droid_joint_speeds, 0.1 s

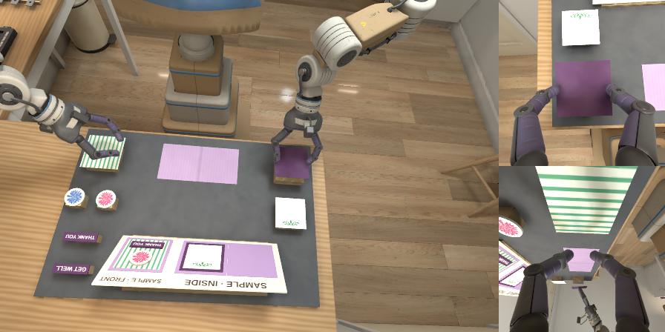R joints 84 31 -79 76 -72 15 -44, 469 -141 88, 0 53 -85, -100 0 0, 25, tips 0 -21 146, 0 20 146. L joints 88 55 -88 116 -73 -29 -123, 467 321 81, 50 -1 -87, 0 -100 0, 72, tips 0 45 146, 0 -43 146. Torso joints 457. Base. Camera 779 151 718, -40 7 -91, -4 99 10

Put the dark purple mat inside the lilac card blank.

[0.00, 0.00, 0.00, 0.00, 0.00, 0.00, 0.00, 0.80, 0.000, 0.000, 0.000, 0.000, 0.000, 0.000, 0.00, 0.00, 0.00, 0.00, 0.00, 0.00, 0.00, 0.55, 0.000, 0.000, 0.000, 0.000, 0.000, 0.000, 0.000, 0.000, 0.000, 0.00]
